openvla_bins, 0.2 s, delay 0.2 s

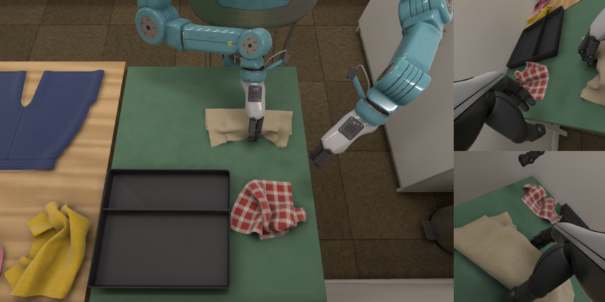R 78 -86 776, -1 38 92, -2 92 -38, 92, tips 15 -6 124, 21 100 125, 4 103 125. L 236 1 652, -1 38 92, 73 -63 27, 36, tips 15 -22 124, 21 -72 126, 4 -72 126. Base. Camera 699, 1 -38 -93

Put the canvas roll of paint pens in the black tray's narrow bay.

128 128 128 128 128 128 212 128 128 128 128 128 128 128 126 128 128 128 128 128 128 128 95 128 128 128 128 128 128 128 128 128 128 128 128
